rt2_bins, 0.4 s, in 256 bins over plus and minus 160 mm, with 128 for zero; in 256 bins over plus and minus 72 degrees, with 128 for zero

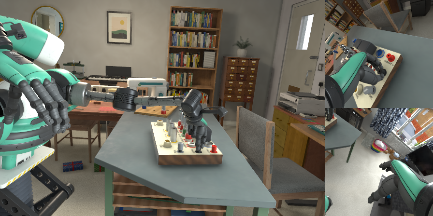R 344 -329 285, 1 0 -100, 100 0 1, 96, tips 15 -12 123, 21 106 124, 4 106 125, -13 107 122, -28 104 102. L 672 150 74, 0 -1 -100, -26 -97 1, 13, tips 15 -33 125, 24 -60 125, 7 -62 126, -10 -40 66, -21 -39 60. Base. Camera 643 -729 433, -13 96 -24, 99 15 5

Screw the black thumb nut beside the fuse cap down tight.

0 128 128 128 128 128 128 0 128 128 128 128 128 128 128 128 128 128 128 128 128 128 128 128 128 128 128 128 118 255 129 116 124 127 132 126 127 134 125 128 128 125 129 128 125 128 128 128
